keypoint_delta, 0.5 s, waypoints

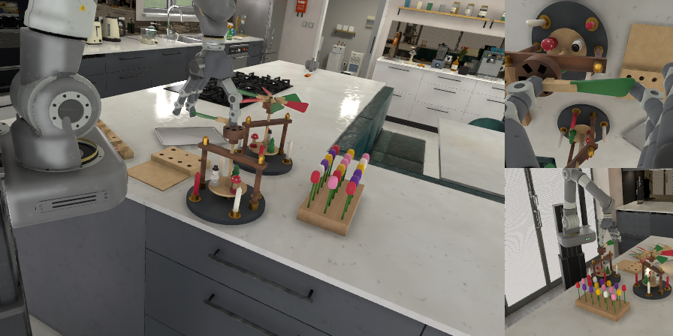R -73 308 973, 7 100 -4, -88 8 47, 113, tips 0 -71 176, 30 100 175, 0 65 178, -30 98 176. Base. Camera 569, 6 43 90, 99 -14 0

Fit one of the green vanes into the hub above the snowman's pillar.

R502501499505500497488498506t500495501i500500500m500505500r500501499 B500500501
